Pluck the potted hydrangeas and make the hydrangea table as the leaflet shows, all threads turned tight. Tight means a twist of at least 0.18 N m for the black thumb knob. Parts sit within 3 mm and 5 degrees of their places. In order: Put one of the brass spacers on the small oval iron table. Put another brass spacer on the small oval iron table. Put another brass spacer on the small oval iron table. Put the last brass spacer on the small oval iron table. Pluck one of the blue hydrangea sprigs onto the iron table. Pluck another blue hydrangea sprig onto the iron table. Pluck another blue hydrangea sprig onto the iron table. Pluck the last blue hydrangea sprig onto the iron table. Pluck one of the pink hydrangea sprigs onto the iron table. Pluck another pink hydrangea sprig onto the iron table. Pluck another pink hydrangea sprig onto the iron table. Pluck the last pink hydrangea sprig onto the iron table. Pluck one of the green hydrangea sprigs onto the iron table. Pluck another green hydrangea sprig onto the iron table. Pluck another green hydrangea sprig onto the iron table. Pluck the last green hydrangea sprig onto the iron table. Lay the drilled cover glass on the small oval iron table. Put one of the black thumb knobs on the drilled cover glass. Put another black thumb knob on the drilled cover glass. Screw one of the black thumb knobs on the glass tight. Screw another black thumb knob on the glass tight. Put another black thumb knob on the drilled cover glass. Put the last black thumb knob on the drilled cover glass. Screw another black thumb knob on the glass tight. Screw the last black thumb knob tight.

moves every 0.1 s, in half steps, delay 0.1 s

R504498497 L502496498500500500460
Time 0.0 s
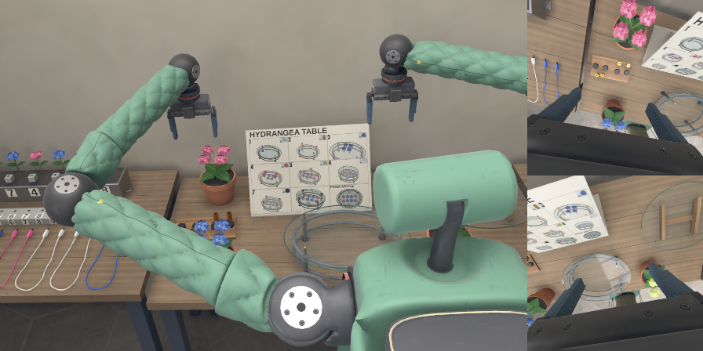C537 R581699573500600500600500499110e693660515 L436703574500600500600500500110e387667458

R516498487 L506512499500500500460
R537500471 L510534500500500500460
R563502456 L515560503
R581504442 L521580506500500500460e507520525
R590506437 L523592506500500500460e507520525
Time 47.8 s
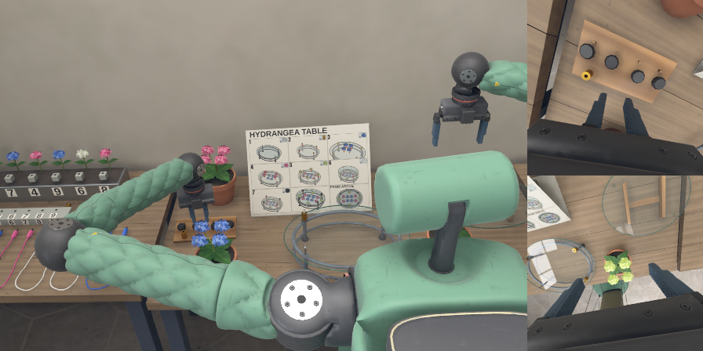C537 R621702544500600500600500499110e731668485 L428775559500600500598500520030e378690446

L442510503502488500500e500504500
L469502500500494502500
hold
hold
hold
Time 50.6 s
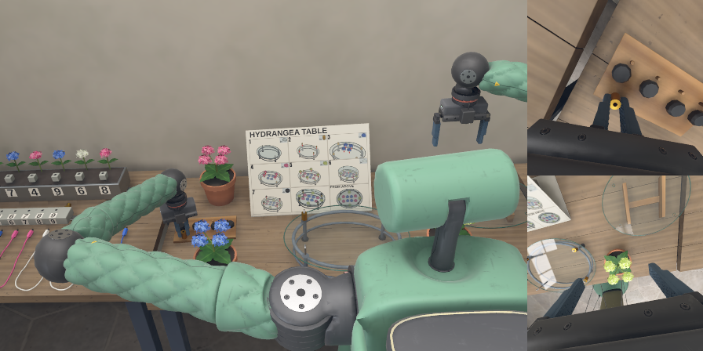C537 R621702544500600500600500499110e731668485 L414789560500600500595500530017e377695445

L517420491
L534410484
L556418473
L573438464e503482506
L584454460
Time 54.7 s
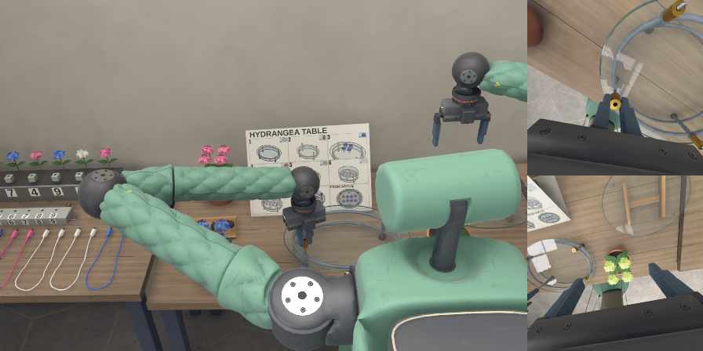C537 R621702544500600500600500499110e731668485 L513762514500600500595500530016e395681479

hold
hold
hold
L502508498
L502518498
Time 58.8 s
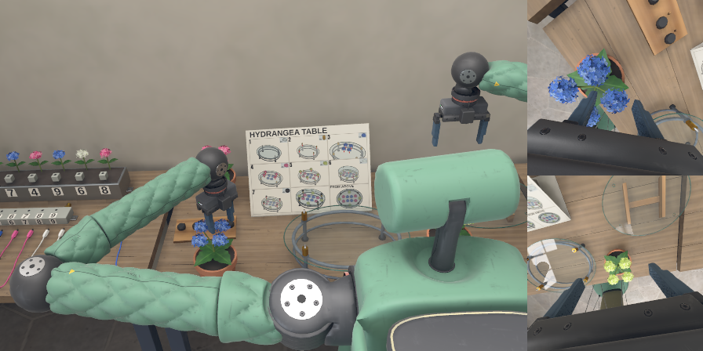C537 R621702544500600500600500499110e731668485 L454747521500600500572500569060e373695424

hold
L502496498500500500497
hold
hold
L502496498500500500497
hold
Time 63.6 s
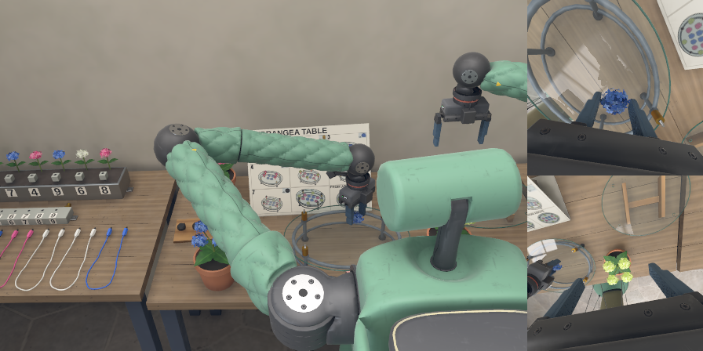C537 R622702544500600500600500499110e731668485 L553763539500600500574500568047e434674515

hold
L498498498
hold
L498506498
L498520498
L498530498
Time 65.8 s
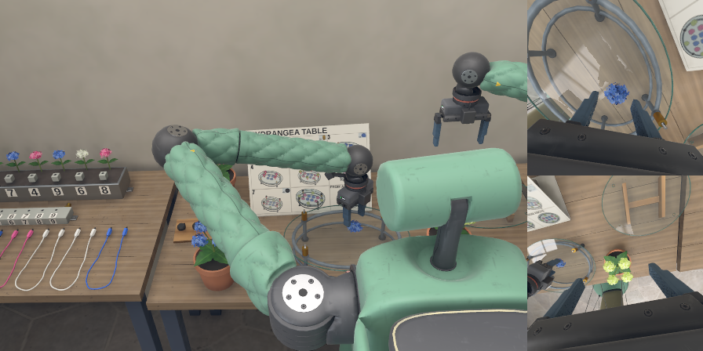C537 R622702544500600500600500500110e731668485 L551761538500600500574500568056e433674515

L422430476e430478440
L409448470e420494431
L400462468e419504426
L400474466e416512420
L398482466500498500500e419518413
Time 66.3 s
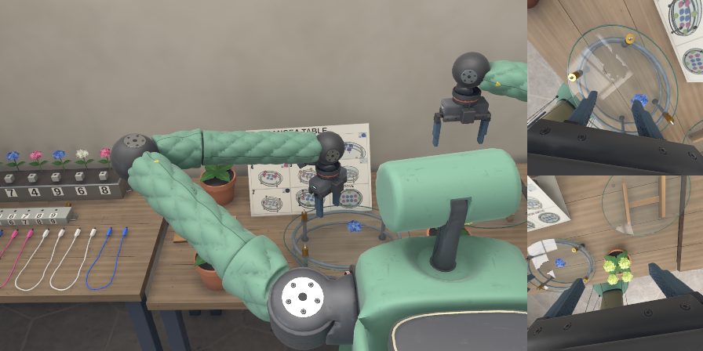C537 R621702544500600500600500499110e731668485 L528746531500600500574500568060e413668496

L398484466e422522409
L396484464e425530404
L398482466e433528403
L398484466
L400484466
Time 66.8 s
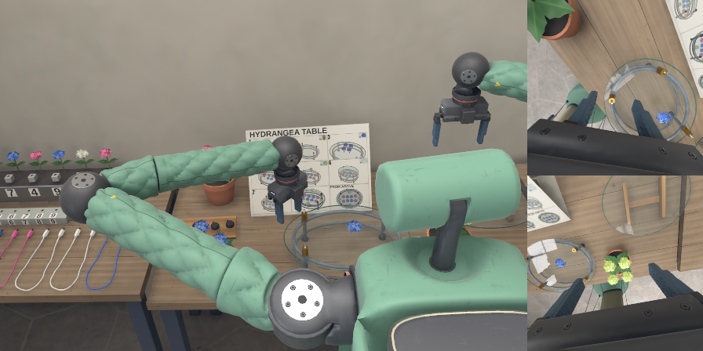C537 R621702544500600500600500499110e731668485 L501742522501600500573499568060e390674468

L396484464500498502500
L400484466
L400484466
L400484466
L402484467
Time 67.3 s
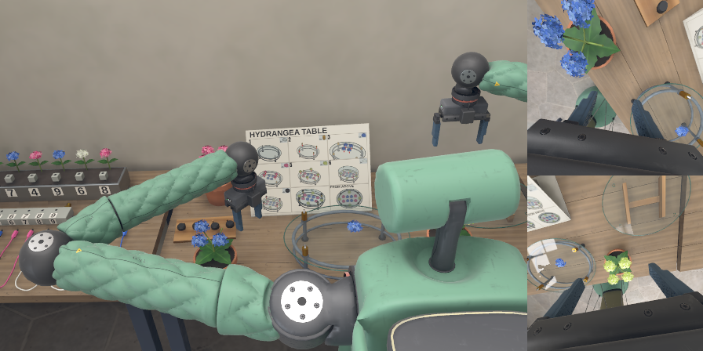C537 R621702544500600500600500499110e731668485 L472739513501600501572499569060e375688436

L411484470
L432486476498498502500
L459490485
L483494495
L500496498500500500500
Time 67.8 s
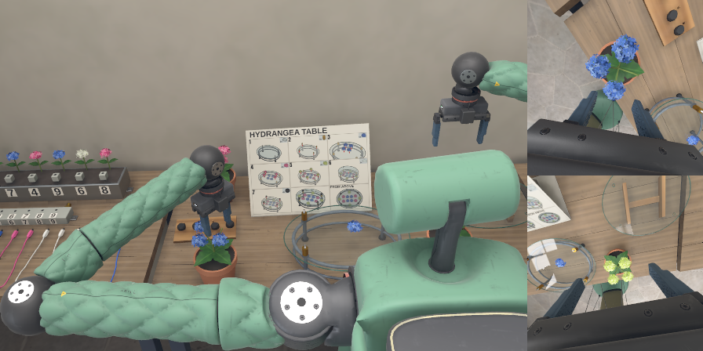C537 R621702544500600500600500499110e731668485 L453736507500600500572500570060e371698413

hold
hold
hold
hold
L504496497
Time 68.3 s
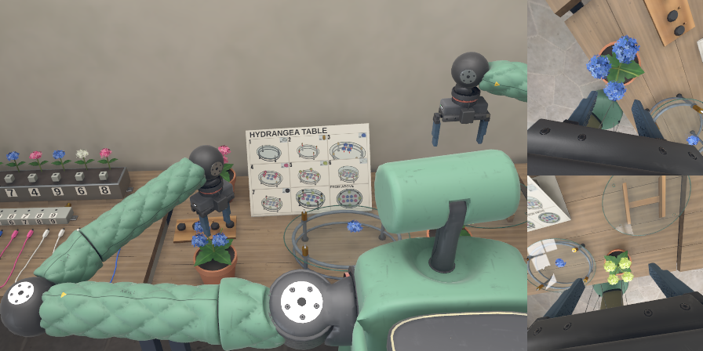C537 R621702544500600500600500500110e731668485 L453736507500600500572500570060e371699413

hold
L504496497
L504496497
hold
L502498498
L502512498
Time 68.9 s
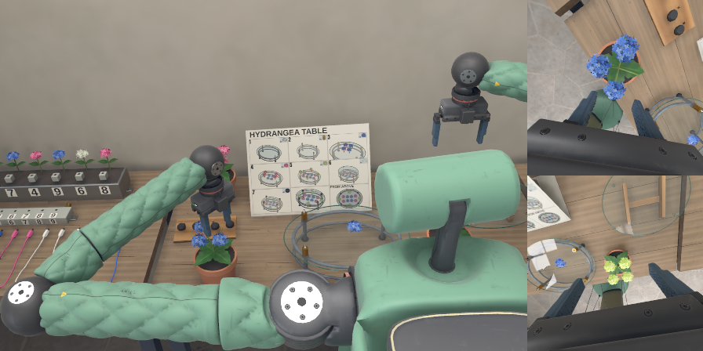C537 R621702544500600500600500499110e731668485 L454736507500600500572500570060e371698413

L504530497
L504540497
L502540498
L502532498
L502524498
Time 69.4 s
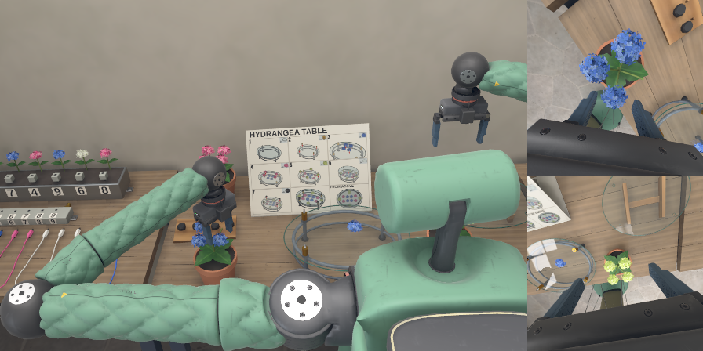C537 R621702544500600500600500499110e731668485 L454745507500600500572500570060e371700412

L502510498
hold
hold
L502496498500500500497
L502496498500500500496
hold
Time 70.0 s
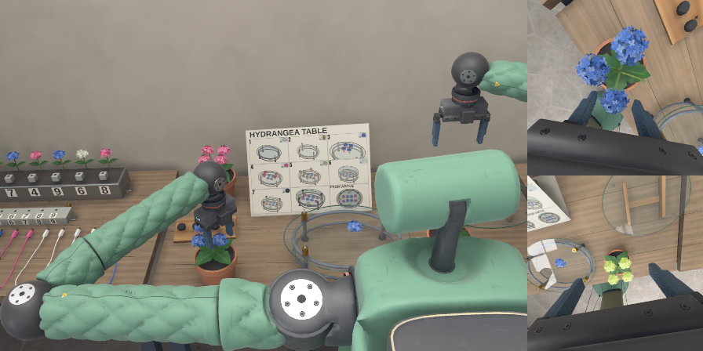C537 R621702544500600500600500499110e731668485 L454748507500600500572500570056e371700412

L502498498500500500497
hold
L502496498500500502497
hold
L502496498502500500497
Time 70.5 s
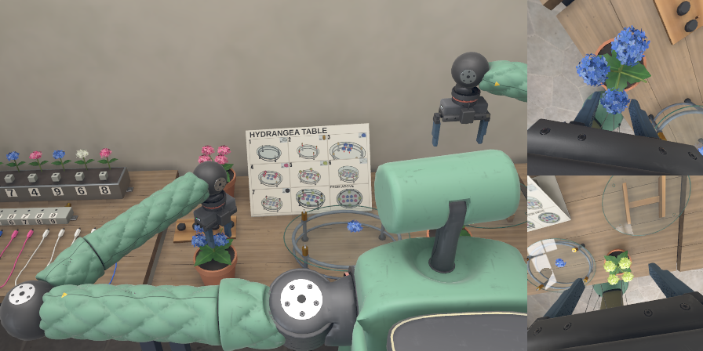C537 R621702544500600500600500499110e731668485 L454748507500600500572501570050e371700412

hold
L502498498500500500497
hold
hold
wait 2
L502490498
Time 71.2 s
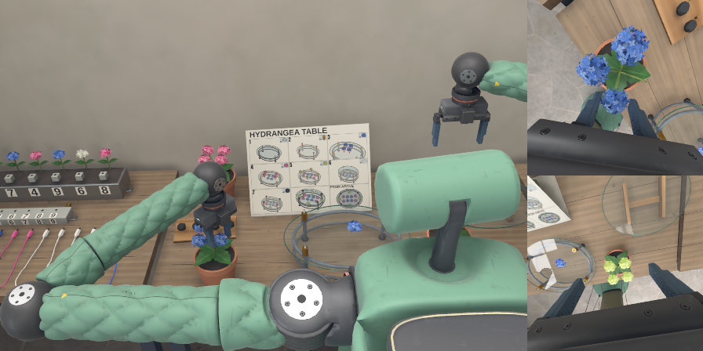C537 R621702544500600500600500499110e731668485 L454748507500600500572500570047e371700411

L504480499
L514464501
L531460502
L563474509e509462570
L590494514500502500500e514450597
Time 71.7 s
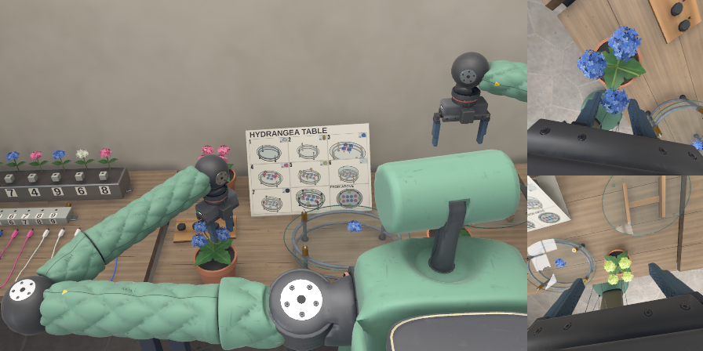C537 R621702544500600500600500499110e731668485 L457742507500600500572500570047e371698415

L605508517e521442614
L607518517
L603520516
L602522514
L605522515e554458626
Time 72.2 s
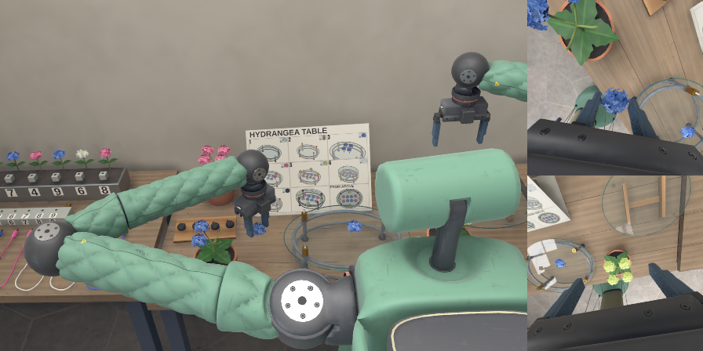C537 R621702544500600500600500500110e731668485 L483745512499600500572501569047e378685443

L605522515e562458625
L605522515500502500500
L603522516
L603524517e579484618
L601524518e581486609
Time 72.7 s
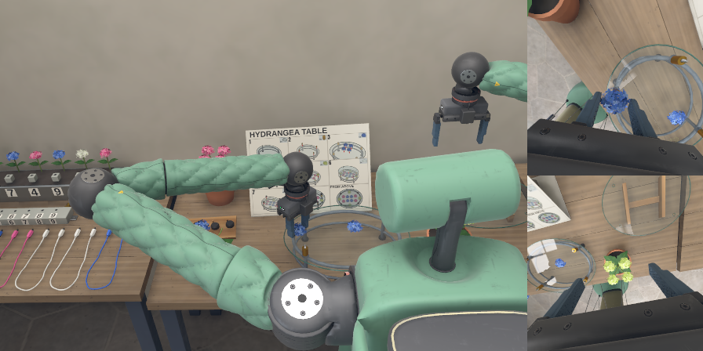C537 R621702544500600500600500499110e731668485 L511752517499600500573501568047e395675477

L601522516502502498500e590492603
L601522516e591500597
L598522514e594504590
L594522515e595506582
L579518512
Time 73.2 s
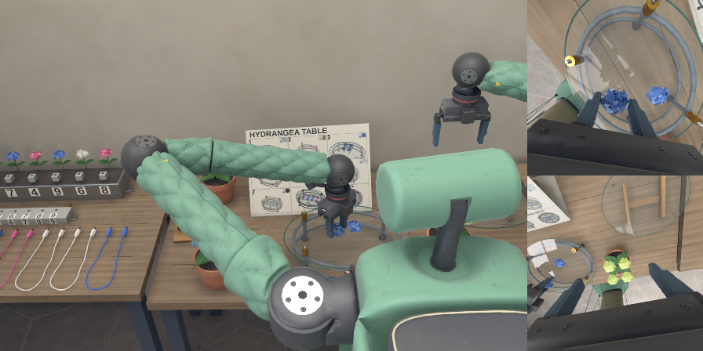C537 R622702544500600500600500499110e731668485 L539759522499600500573501568047e419672504

L556512508
L527504503
hold
hold
hold
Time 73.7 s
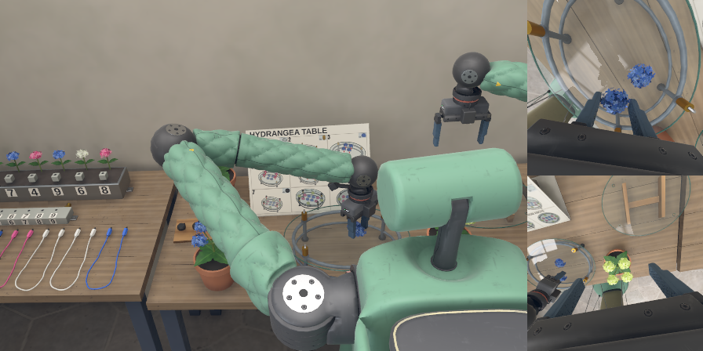C537 R622702544500600500600500500110e731668485 L553763524500600500573500568047e432673514

hold
hold
L498498498
L496500499
hold
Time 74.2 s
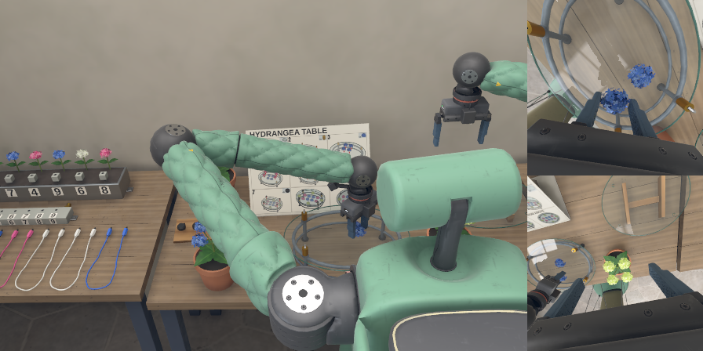C537 R622702544500600500600500499110e731668485 L553763524500600500574500568047e432673514

L496498499
hold
hold
L500512498
L500526498
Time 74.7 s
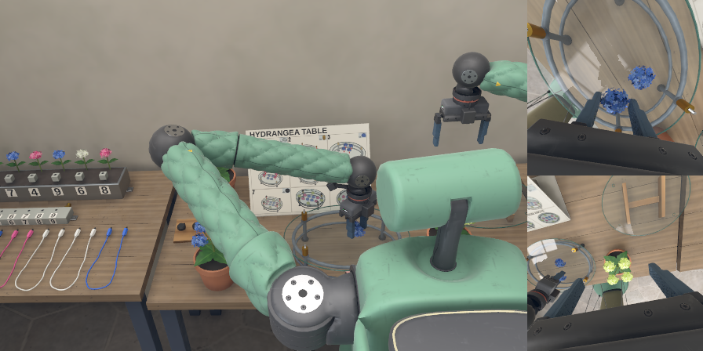C537 R622702544500600500600500499110e731668485 L552763525500600500574500568047e431673514

L500532498
L498528498
L497522496
L500514498
L500506498
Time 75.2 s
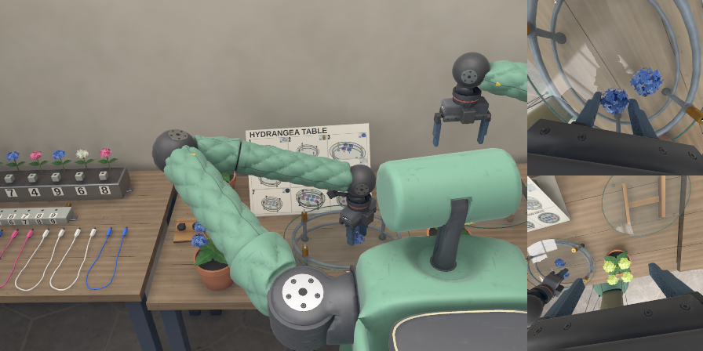C537 R622702544500600500600500499110e731668485 L552771525500600500574500568047e432678515

hold
hold
L498498498500500500509
hold
hold
hold
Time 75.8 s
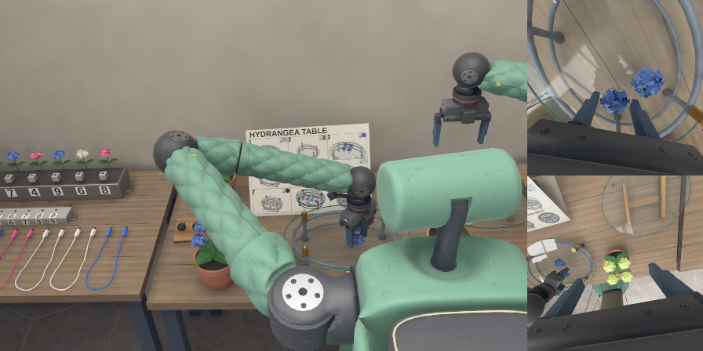C537 R622702544500600500600500499110e731668485 L552772525500600500574500568056e432679515

L498484498e502490500
L498458498
L489432496
L473416495
L446416496500500500504e446466451
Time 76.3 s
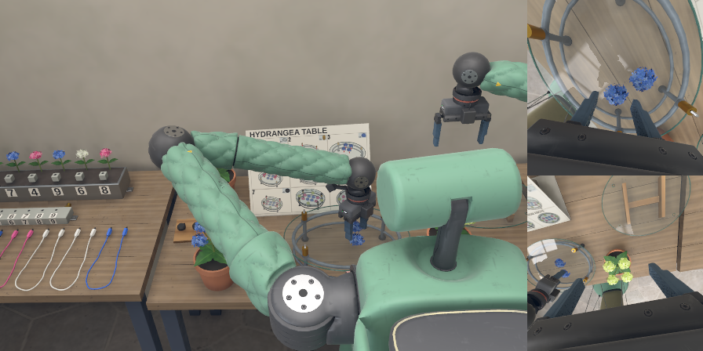C537 R622702544500600500600500500110e731668485 L550761525500600500574500568056e431674513

L422434498e429478438
L406448497e417494426
L398464497e418508422
L398476497e418514418
L397480495
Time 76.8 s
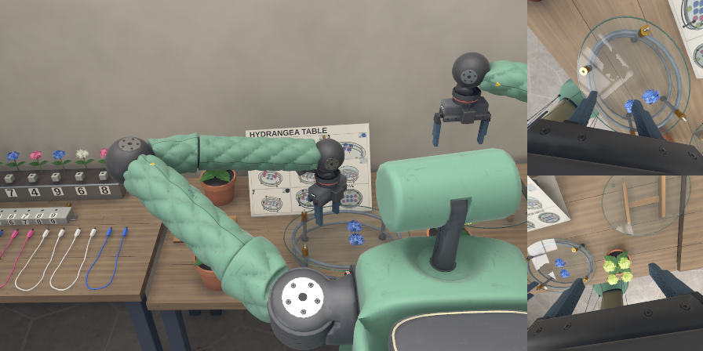C537 R621702544500600500600500499110e731668485 L528747524500600500574500568060e410669494

L393482495500498500500
L395486495
L398486497e441524411
L396486497
L396484497
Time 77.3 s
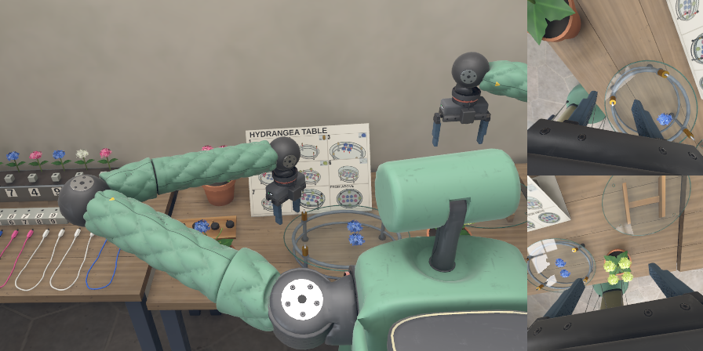C537 R621702544500600500600500499110e731668485 L499743523501600500573499568060e389676467

L398486497500498502500
L396484497
L397484495e471528420
L399484494
L395486495
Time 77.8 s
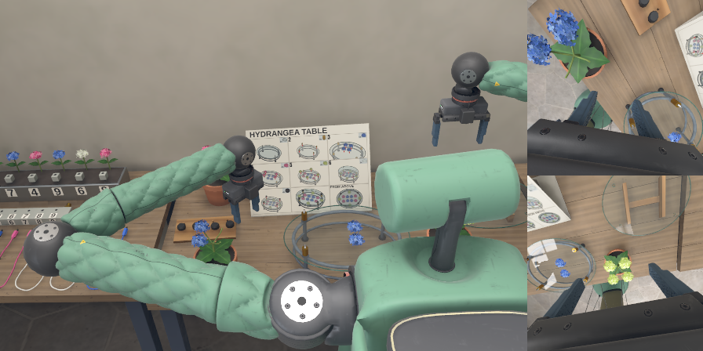C537 R621702544500600500600500499110e731668485 L470739523500600500573499569060e377686440

L398486497
L398486497
L412486496500498502500
L432488496
L459490499
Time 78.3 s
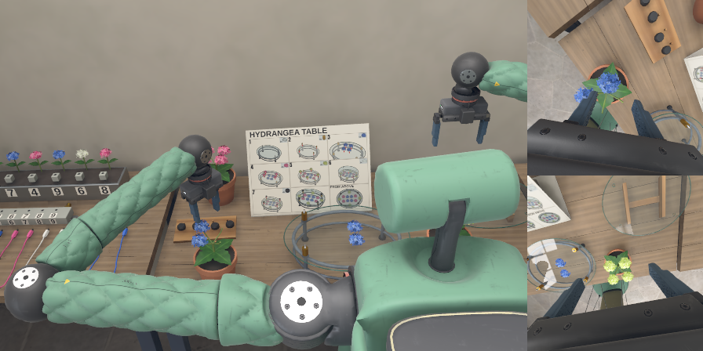C537 R621702544500600500600500499110e731668485 L443737522500600500572499569060e372696419

L484494499
hold
hold
hold
hold
hold
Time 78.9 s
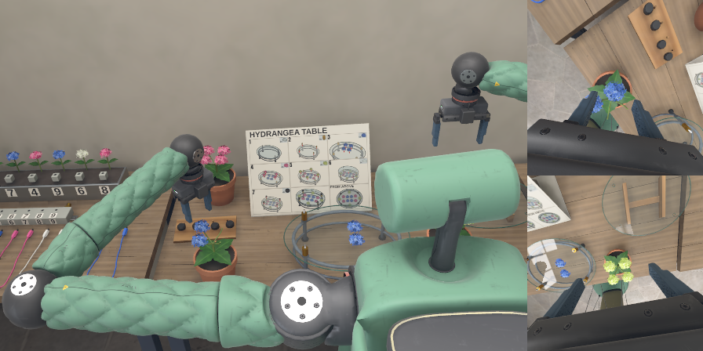C537 R621702544500600500600500499110e731668485 L439736522500600500572500569060e372697416

L506494497
hold
hold
hold
L504514497
L504534497
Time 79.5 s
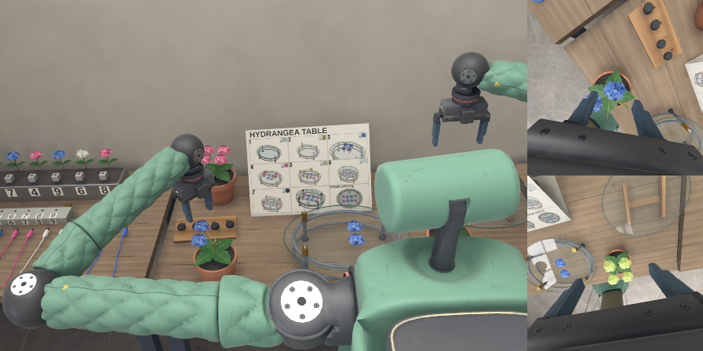C537 R621702544500600500600500499110e731668485 L439736522500600500572500569060e372697416

L501542496
L502538498
L502532498
L502522498
L502510498
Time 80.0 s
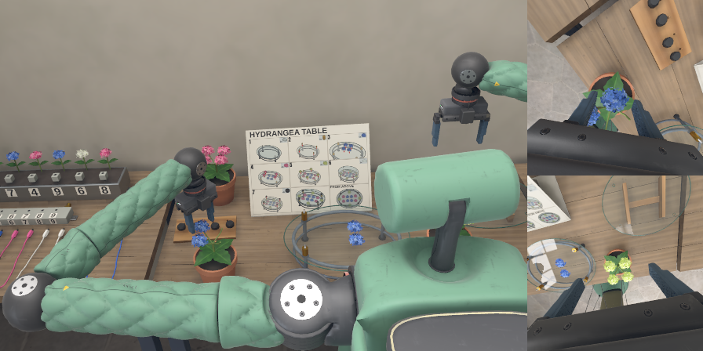C537 R621702544500600500600500499110e731668485 L439747522500600500572500569060e371698415

hold
hold
L504496497500500500497
L504496497500500500496
L502496498
hold
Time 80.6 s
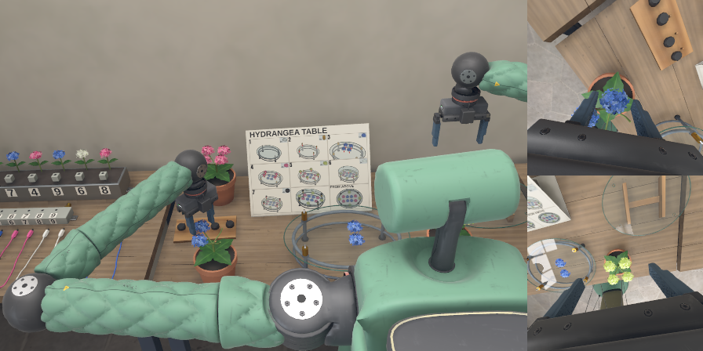C537 R621702544500600500600500499110e731668485 L440748522500600500572500569056e371698415

L502496498500500500497
hold
L502496498500500500497
hold
L502496498500500500497
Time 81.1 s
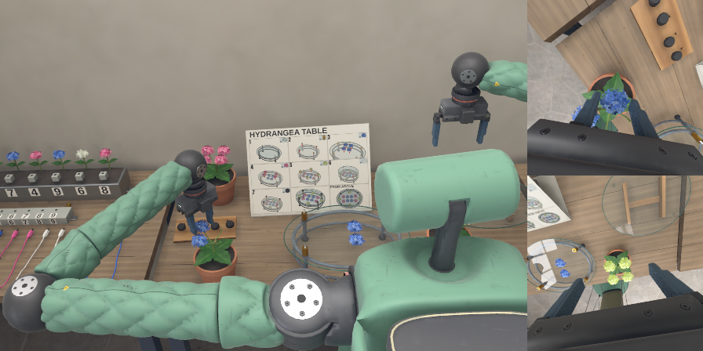C537 R621702544500600500600500499110e731668485 L439748522500600500572500569050e371699415

hold
L502496498500500500497
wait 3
L502490498
L502480498
L504460497
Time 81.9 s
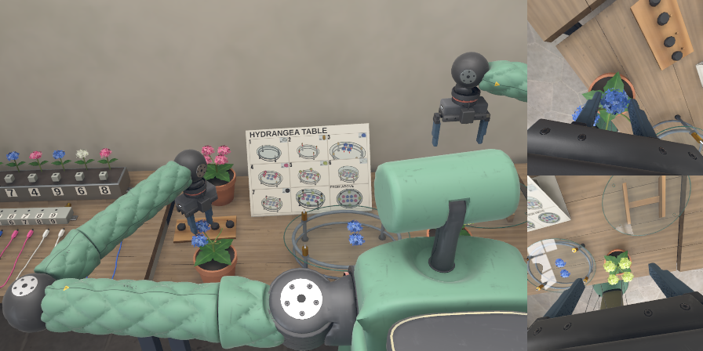C537 R621702544500600500600500499110e731668485 L439747522500600500572500569047e371699415

L510448500
L538446505
L567454512e510462565
L590478516e513454579
L599500516500502500500e518456588
